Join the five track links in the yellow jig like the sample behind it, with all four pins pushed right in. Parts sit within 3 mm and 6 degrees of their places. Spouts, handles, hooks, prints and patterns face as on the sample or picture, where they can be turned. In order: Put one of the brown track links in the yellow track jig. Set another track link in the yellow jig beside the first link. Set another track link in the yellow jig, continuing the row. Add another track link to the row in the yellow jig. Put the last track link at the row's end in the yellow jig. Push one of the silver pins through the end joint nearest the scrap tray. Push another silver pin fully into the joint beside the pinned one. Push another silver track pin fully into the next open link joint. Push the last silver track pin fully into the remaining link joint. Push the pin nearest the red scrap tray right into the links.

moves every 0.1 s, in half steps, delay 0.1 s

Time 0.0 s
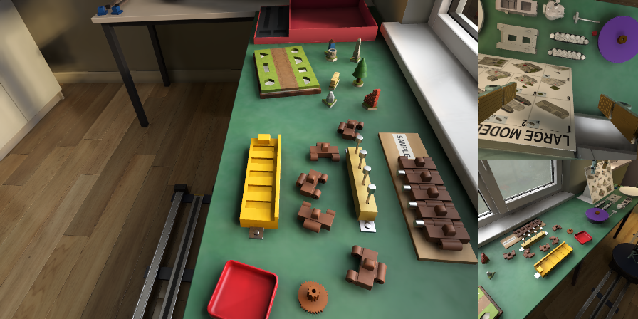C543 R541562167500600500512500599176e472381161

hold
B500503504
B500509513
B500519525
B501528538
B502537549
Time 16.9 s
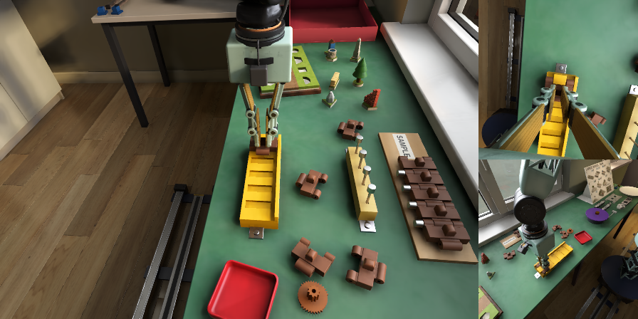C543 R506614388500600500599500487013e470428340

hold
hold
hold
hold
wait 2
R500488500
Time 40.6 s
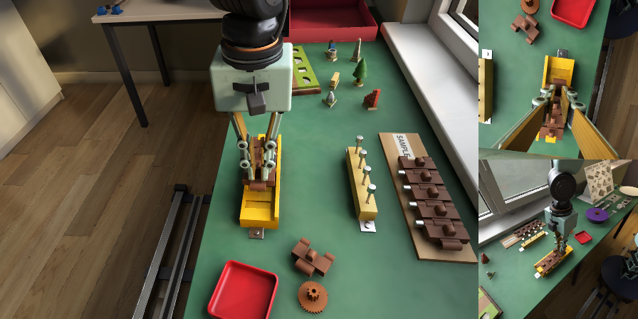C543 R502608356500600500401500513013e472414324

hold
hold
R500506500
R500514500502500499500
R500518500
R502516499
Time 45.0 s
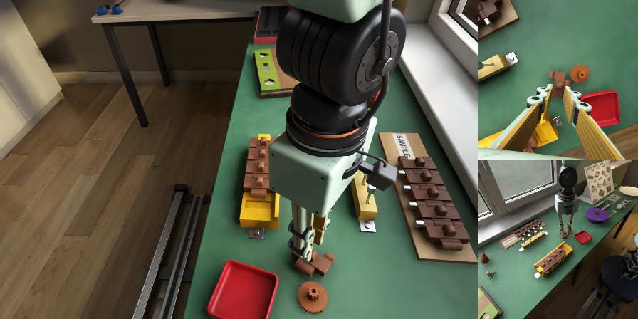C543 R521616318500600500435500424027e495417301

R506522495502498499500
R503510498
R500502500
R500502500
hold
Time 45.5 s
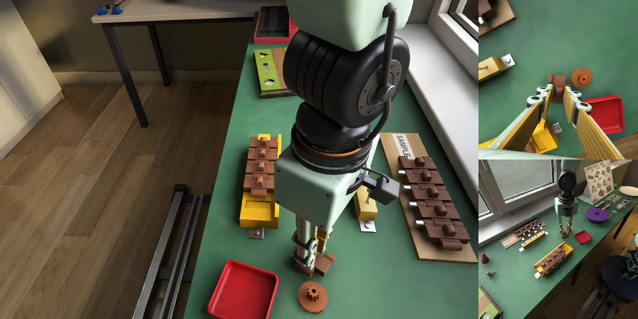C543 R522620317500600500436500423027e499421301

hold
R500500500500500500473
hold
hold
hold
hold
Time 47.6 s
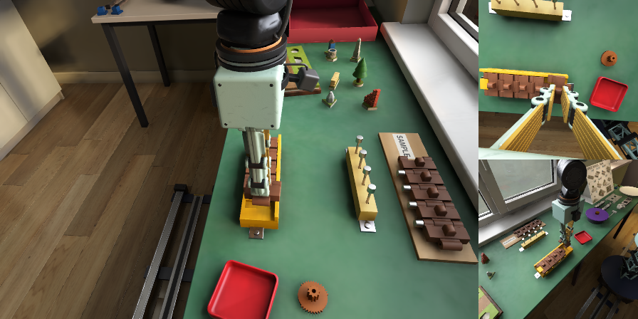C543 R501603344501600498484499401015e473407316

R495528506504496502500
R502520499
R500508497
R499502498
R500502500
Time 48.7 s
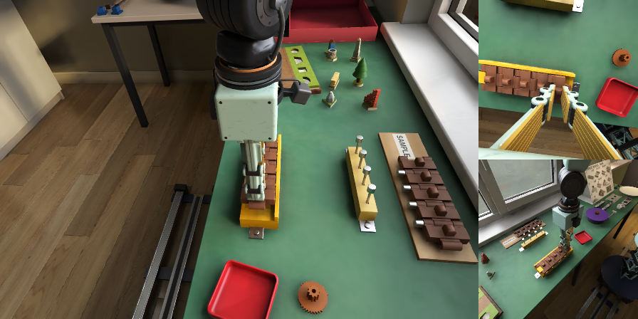C543 R500610345500600500488500401015e476413320

R500514500
R500512500
R500510500
R501508502
hold
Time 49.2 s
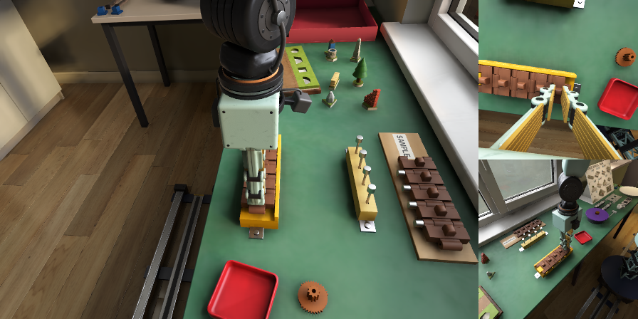C543 R500614346499600501488501401015e478416322

hold
hold
R502502499500500500510
R502502499500500500508
hold
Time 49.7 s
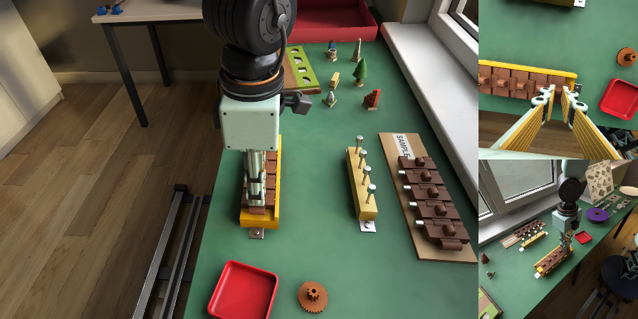C543 R500614346499600500488500401015e478416322

hold
R500500500
hold
hold
hold
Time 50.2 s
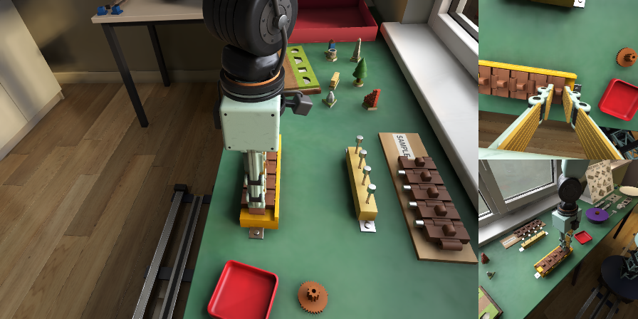C543 R500614345499600500488500401024e478416322

R500486500
R503470500
R514456499500500503500
R534452499499500506500
R570464496501502512500
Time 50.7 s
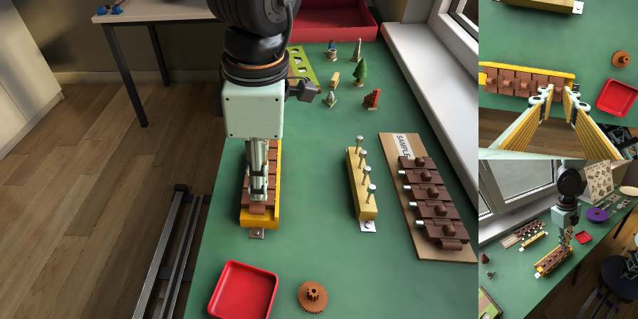C543 R502607345498600500488500401024e477412319

R602478494502500516500
R625490494502500519500
R630492495503502520500
R629496493502502519500
R623500493502500516500
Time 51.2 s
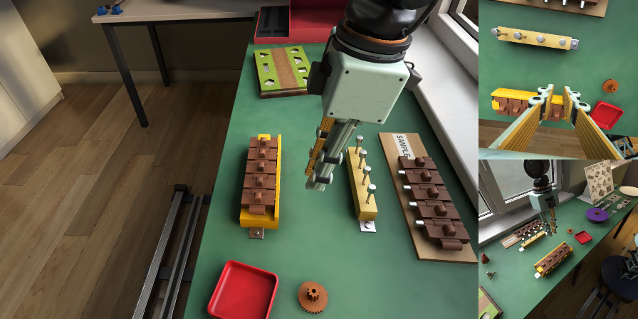C543 R532602344481598502487499401024e493418307

R600508495504500512500
R576520494503500508500
R548528496
R526530498
R512520499
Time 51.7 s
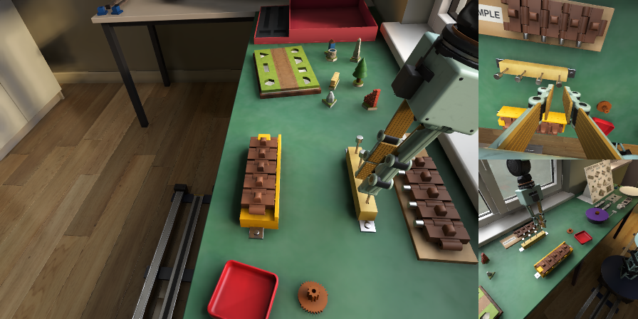C543 R553605342471596503487499401024e509435301

R504512499
R500504500
R500502500
hold
hold
R500500500500500500476
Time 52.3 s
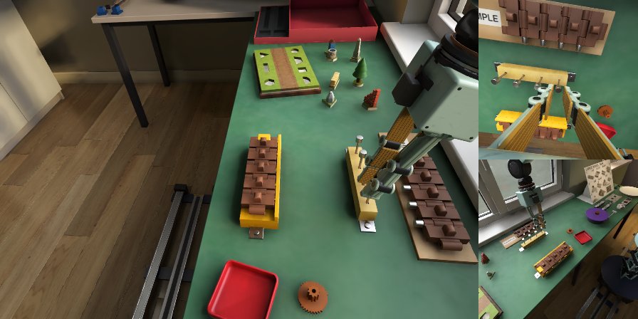C543 R554608342473596503487500401024e510437301

hold
hold
hold
hold
hold
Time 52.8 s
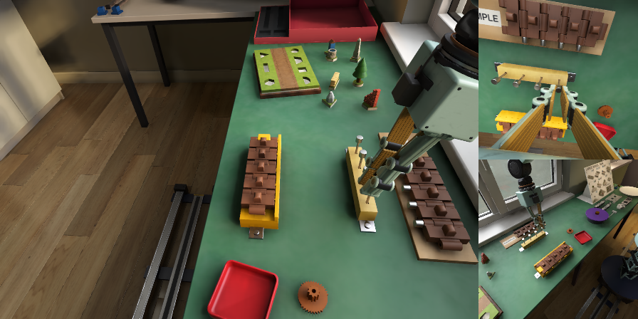C543 R554608342473596503487500401012e510437301

R500492500
R500478500
R500462500
R499448498
R486450501496502495500
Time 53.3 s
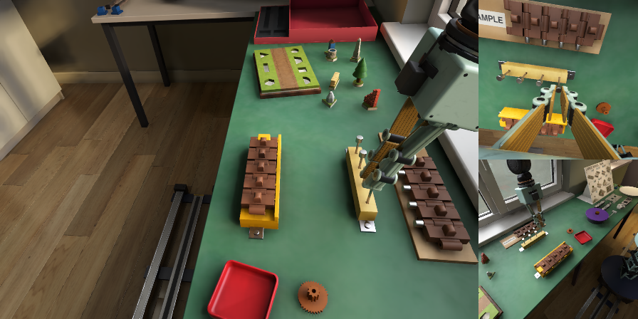C543 R554602342473596503487500401012e509434300

R464464505492504486500
R445484507484504477500
R435500510478504472500
R430508511474504470500
R429512512474502470500
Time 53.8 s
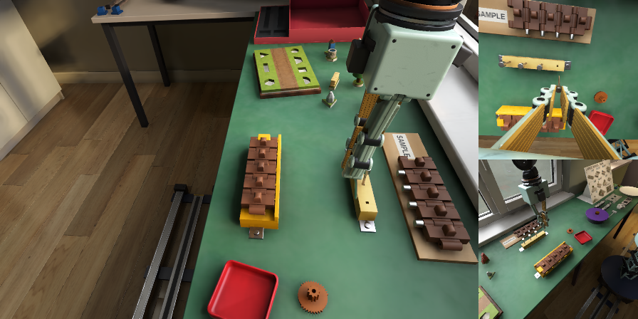C543 R542596343491599494482492402012e495419305

R433510512475502471500
R435512510476502473500
R435512510479500473500
R433512512481498472500
R431510513479496470500
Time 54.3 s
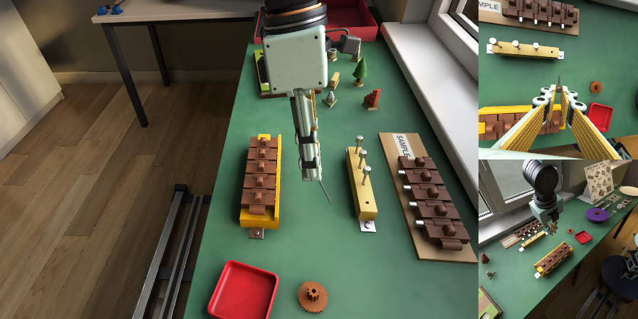C543 R524599346516595474476478405012e474415324

R430512511482494471500
R429512510485492468500
R427514511490492467500
R429512512494490466500
R430512511498490468500
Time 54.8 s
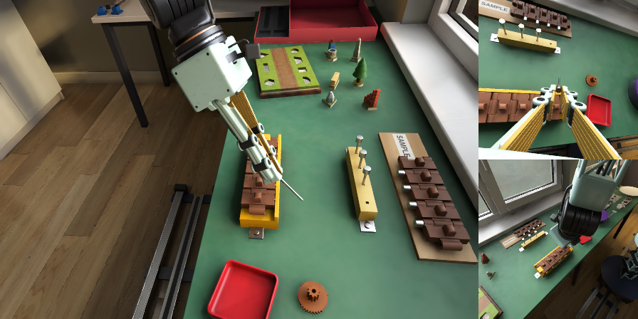C543 R505602349545583466475475407012e452419344

R429512510501490469500
R427512511503488465500
R426512512506488462500
R424512513508486461500
R426518512511488461500
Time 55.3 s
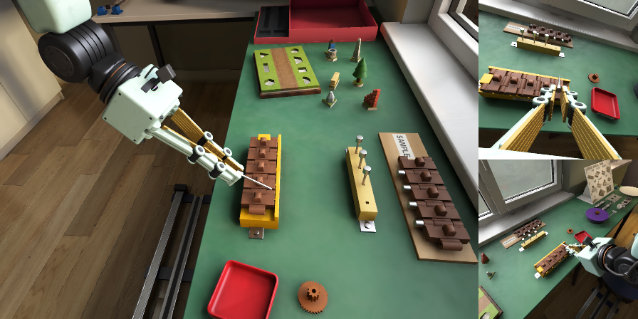C543 R485605353573564476480486403012e425431364

R426526512512490460500
R435534510509492463500
R452548507505494471500
R474556502502496480500
R493550501
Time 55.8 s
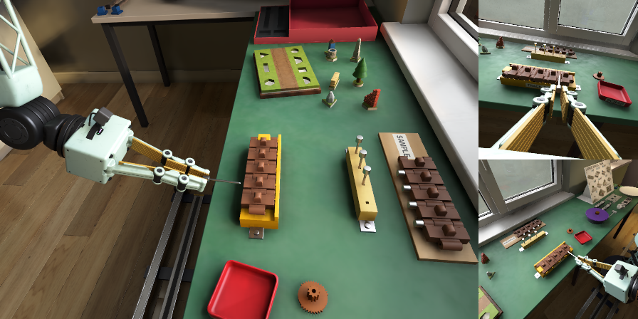C543 R468615356591540487486500401012e394461383

R502536499502500499500
R505520496
R502508499
hold
hold
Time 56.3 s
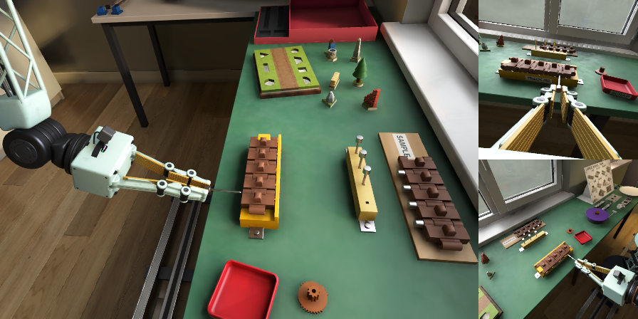C543 R468621356592537488487500401012e391474387

R507500499
R513502497
R518502496499500498500
R518500496
R516502498
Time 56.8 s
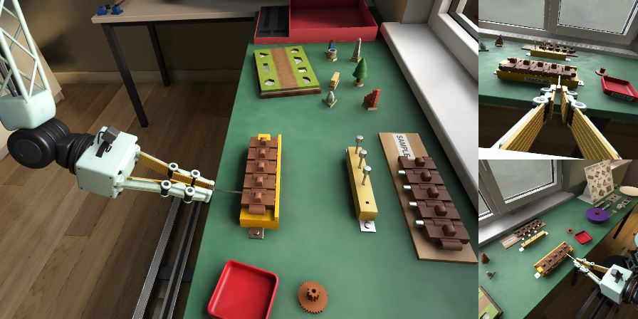C543 R471621355592537487487500401012e394474387

R513502497
hold
hold
R519504498500500497500
R528508496499500493500
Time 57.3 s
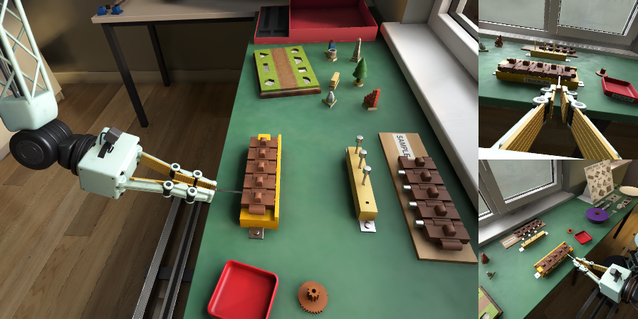C543 R472622355592537488487500401012e395474387

R536510495498500491500
R539510495498500491500
R544508494499498493500
R544506494
R544504494
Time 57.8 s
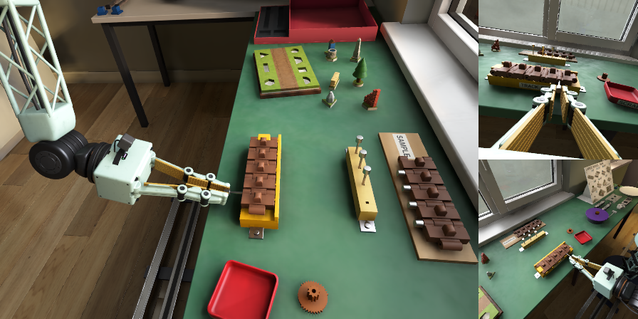C543 R480623354595530487486500401012e402482388

R544502494499500498500
R536502495
R530504497
R523504497
R519504498
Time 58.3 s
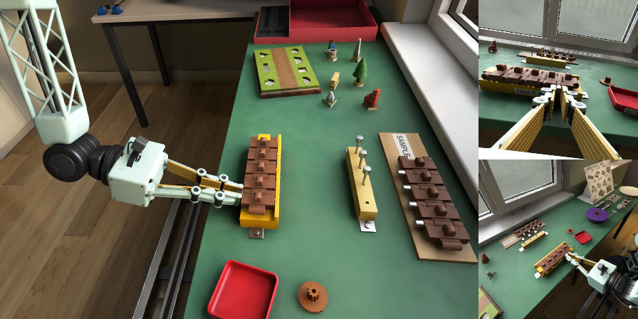C543 R486624353595529487487499401012e410484388

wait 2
R509502498
R502502499
R499500498
R499500498
hold
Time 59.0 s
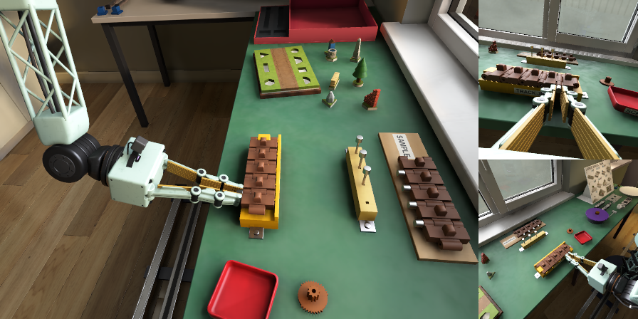C543 R486624353595529487487500401012e410484388

hold
R498500501500500500512
hold
hold
hold
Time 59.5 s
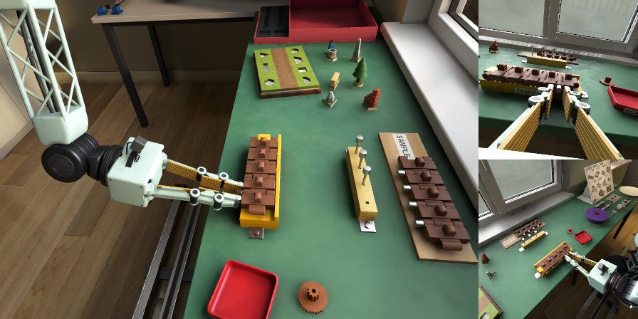C543 R486624353595529488487500401024e409484388

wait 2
R497488500502500503500
R494472499502500506500
R496454501501502514500
R501442502500502523500
R517446499498506530500
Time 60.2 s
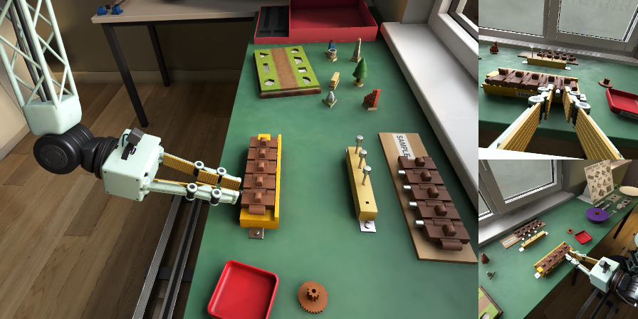C543 R485618353593534488487500401024e409473385

R536462500493508536500
R550472502489510539500
R553478499489512539500
R556488500489514539500
R560492502491514537500
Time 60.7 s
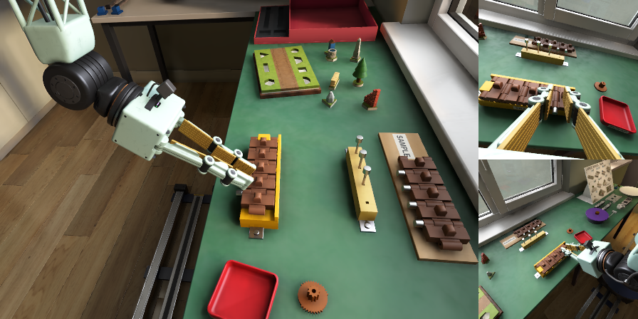C543 R494608353577560478481488402024e428439368

R560492502494514538500
R557492501497512535500
R557494501499512534500
R557496501501510534500
R560494502507508532500
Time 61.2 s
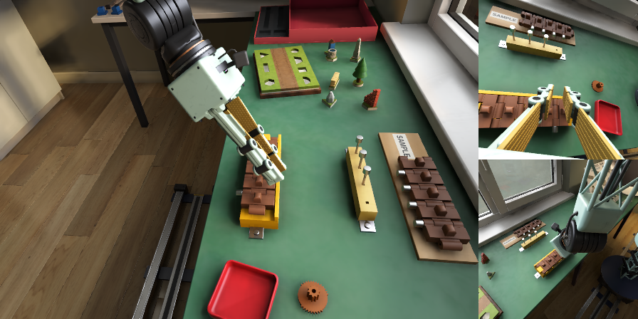C543 R510606353550579465475475407024e451426351

R560494499510508533500
R557494499513506533500
R558496500517504532500
R557494501519502531500
R556494500522500531500
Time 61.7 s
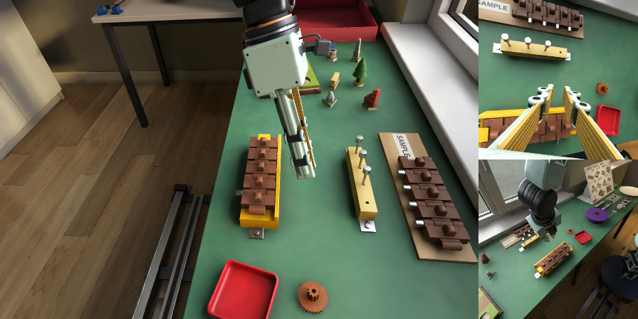C543 R526604354521593470476475406024e472423334

R553496499523498530500
R553496499525498529500
R556498500526496530500
R557500499526494533500
R557502499525494532500
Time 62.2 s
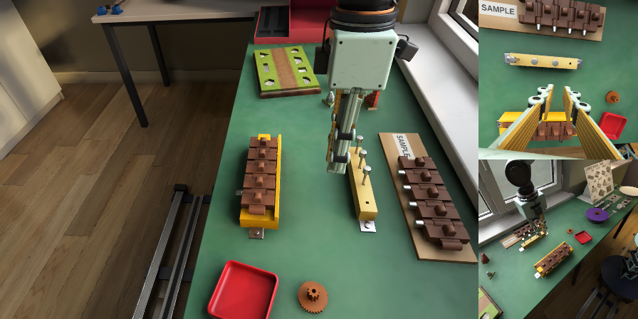C543 R541602354494599489482489402024e491425317

R551510501521496527500
R542520498514498522500
R529528498507498512500
R515528496
R502520499502500499500
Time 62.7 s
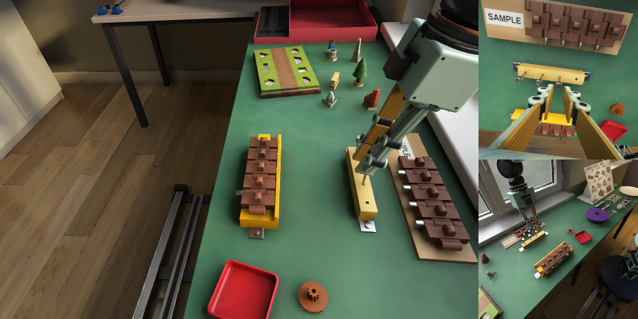C543 R555605354472596503487500401024e508440307

R499510498
hold
R499502498
hold
R500500500
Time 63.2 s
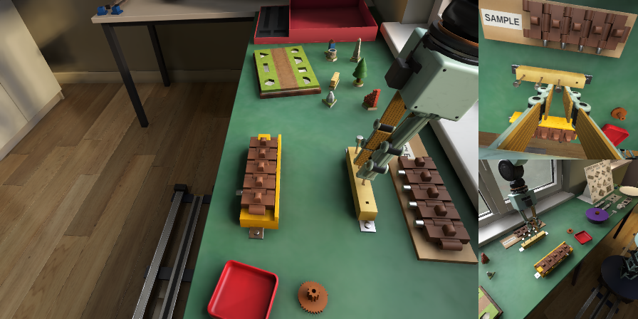C543 R556608354473596504487500401024e509441307

R500500500500500500476
R500500500
hold
hold
hold
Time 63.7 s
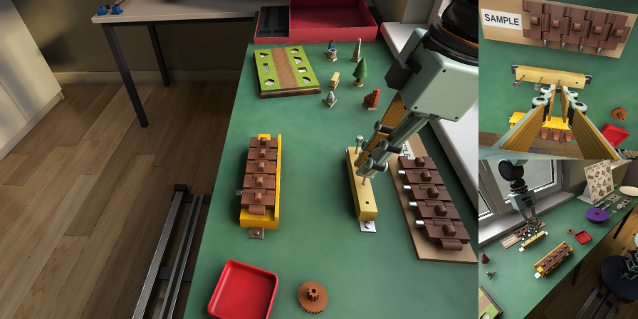C543 R556608354473596504487500401013e510441307

hold
R500496500
R500484500
R500468500
R500450500
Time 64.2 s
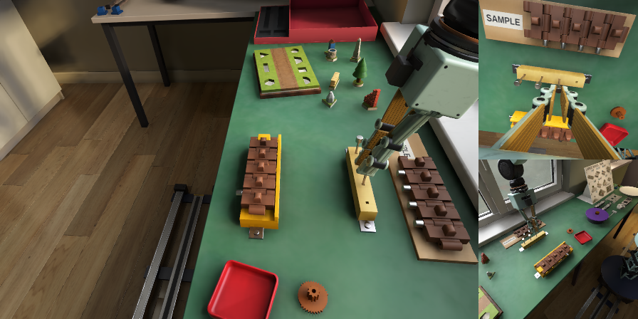C543 R556606354473596504487501401012e509440307

R493446501499500498500
R472460504493502491500
R452478507487504480500
R433496509479504470500
R423506509474504467500
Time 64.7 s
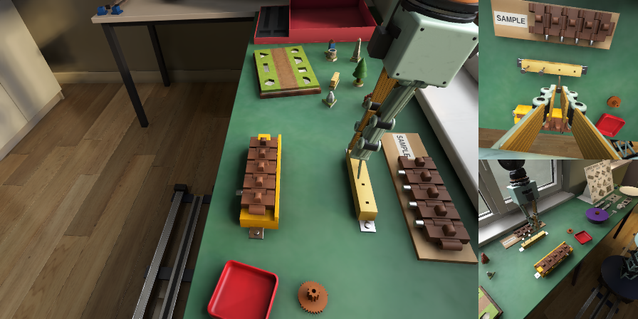C543 R549596355483599500484497401012e500427307

R422512510473504468500
R426510509474502470500
R429512510474502470500
R427512511477500470500
R427512511478498469500
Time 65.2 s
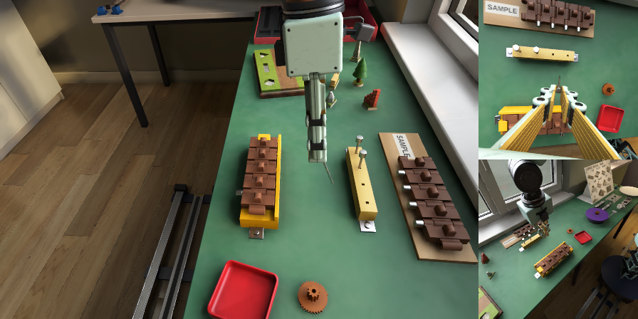C543 R529599357512597478478481404012e477418325

R427512511480496468500
R425512510484494467500
R423512512487492464500
R422512510490490465500
R425514510494490466500
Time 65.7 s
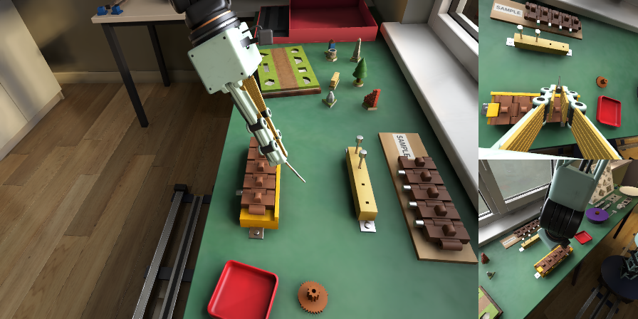C543 R508601360542585468476476406012e453421345

R426514509499488466500
R425512510503488465500
R423512512506488462500
R422512510508488461500
R420516511509488460500
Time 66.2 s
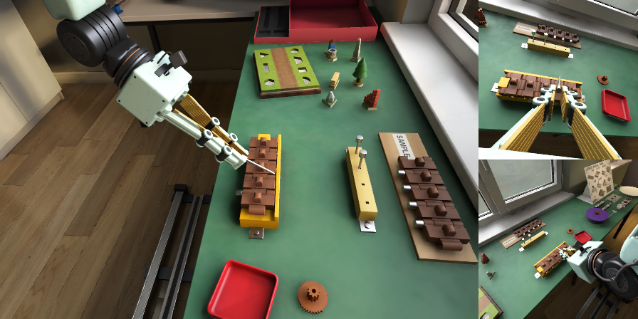C543 R488605363571566476480486403012e426430364

R420524511508488458500
R427534511509490460500
R446548506507494467500
R471556502503498478500
R493550501
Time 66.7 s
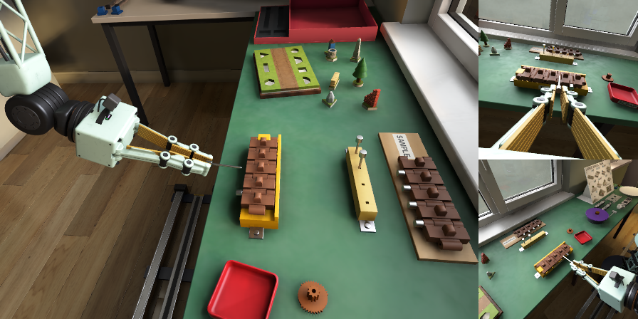C543 R469614366591540488487500401012e395459383

R503536498
R505520496
R502510499
hold
hold
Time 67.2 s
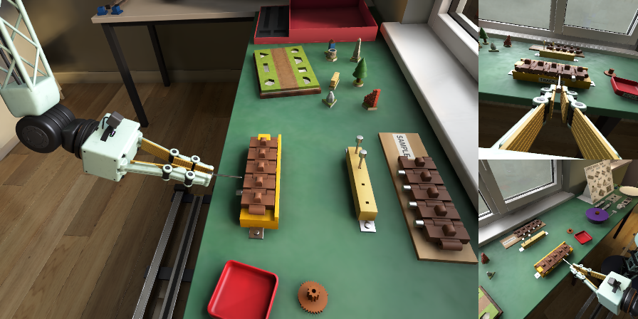C543 R469621366592538488487500401012e392471386

hold
R507502499500498497500
R514504499
R520504497500498497500
R519502495
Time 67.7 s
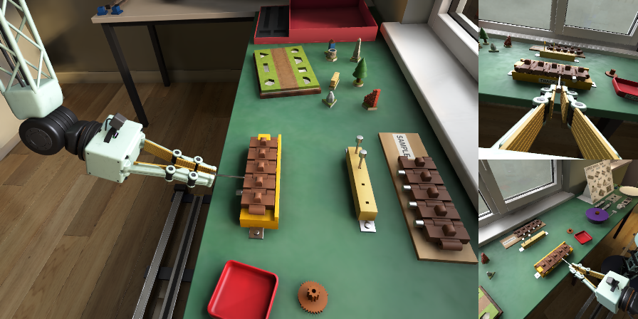C543 R472621366592537489488500401012e394472387

R515500496
R514500499
hold
R510502500
hold
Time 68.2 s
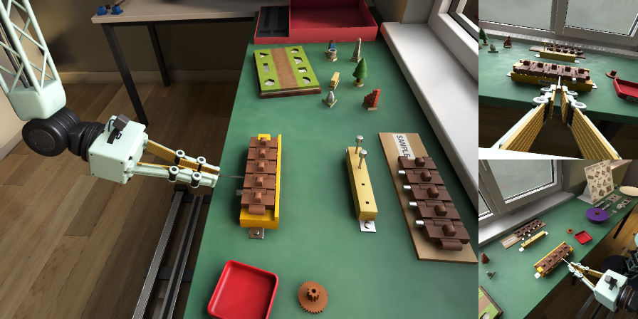C543 R473621366592537489488500401012e396473387

hold
R520504497500500497500
R530508497499500493500
R539510495500500490500
R546510494500500490500
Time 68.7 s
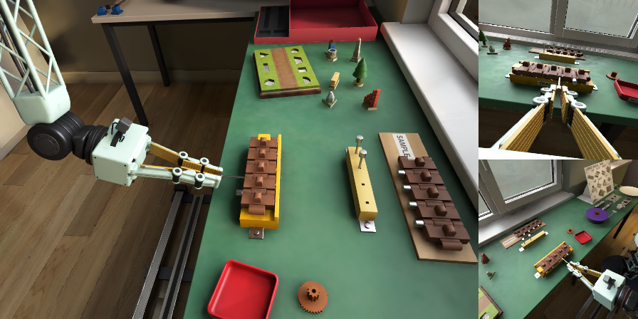C543 R475622365593534489488500401012e397475387

R551508494499500493500
R551504494
R548504493499498498500
R548504493
R544504494
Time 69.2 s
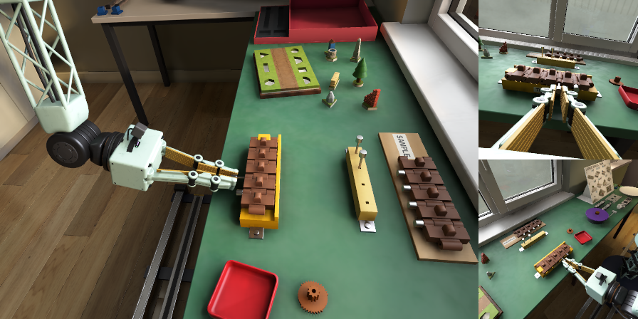C543 R484623364595529488488500401012e405481388

R535504496502500499500
R528504496
hold
hold
R519502498
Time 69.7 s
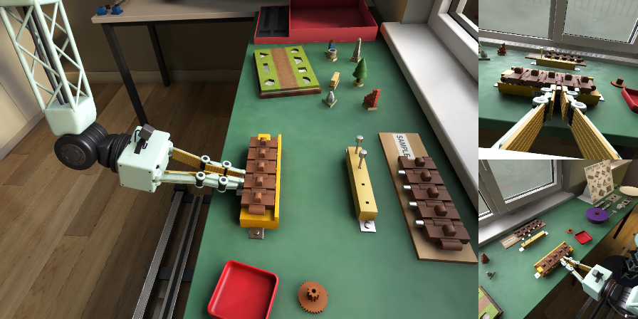C543 R488624364595528488488501401012e410483388

R512502499
R503500500
R500500500
R499500498
hold
hold
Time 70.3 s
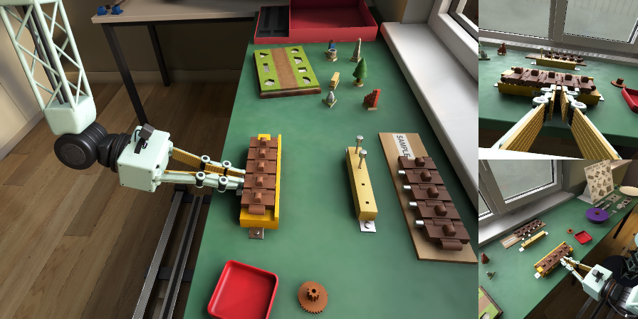C543 R488624364595528489488501401012e409482387

R500500500
hold
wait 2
R500500500500500500512
hold
hold
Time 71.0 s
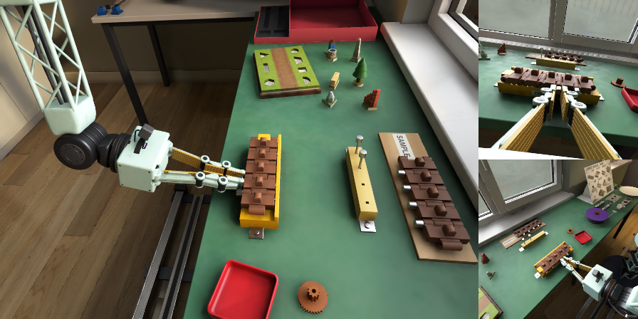C543 R487624364595528488488501401012e409482388

hold
R500500500
hold
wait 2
R491500502
R481500502
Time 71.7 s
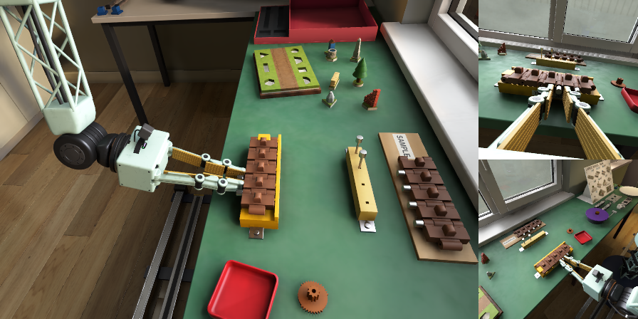C543 R487624364595528488488501401024e409482388

R477498503
R481496502
R488494501
R494494499
hold
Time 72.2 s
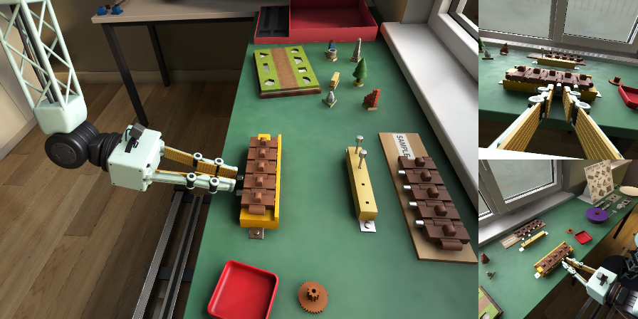C543 R483623364595528489488501401024e404482388

hold
hold
R500500500500500500476
hold
hold
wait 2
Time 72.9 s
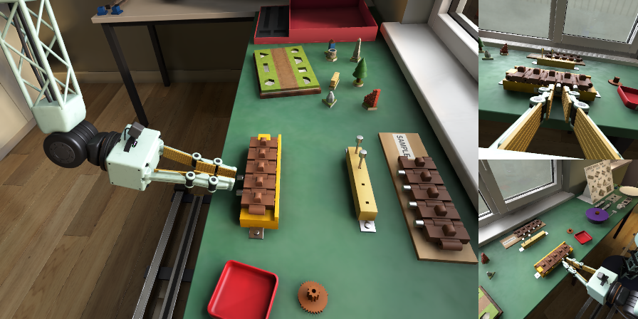C543 R482622364595528489488501401014e404481388

hold
R503500500
R510500500
R517500499
R519502498
